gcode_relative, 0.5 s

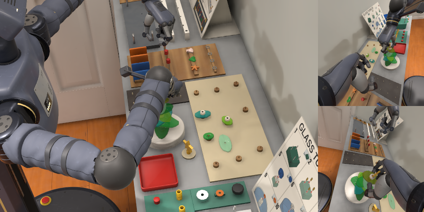R 456 -2 964, -16 7 -99, 39 92 0, 18, tips 17 23 106, 17 70 107, 6 44 64, -9 41 57, -21 41 52. L 459 180 1047, -24 -25 -94, -74 67 1, 16, tips 17 -26 107, 18 -68 108, 7 -44 74, -9 -41 66, -21 -39 60. Camera 459 -1107 2012, -1 72 -69, 99 -7 -8

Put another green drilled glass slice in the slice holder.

T1 G91 G1 X0.3 Y0.0 Z51.3 A0.0 B0.0 C0.0 S3.6
T1 M100 (middle) 0.0 1.4 -1.2
T1 M100 (ring) -0.7 2.1 -1.8
T2 G91 G1 X0.0 Y0.0 Z0.0 A0.0 B0.0 C0.0 S15.6
